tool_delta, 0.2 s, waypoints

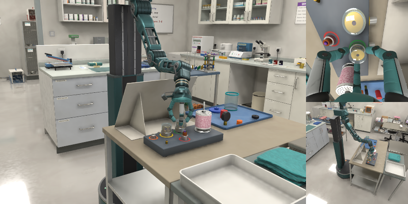R 134 410 1199, 0 100 -1, 6 1 100, 49, tips 0 -32 153, 29 17 153, -28 16 153. Base. Camera 508, 0 26 97, 100 -1 0

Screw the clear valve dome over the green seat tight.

R500500501499500526497t500503500i500500500m502499500 B500500500
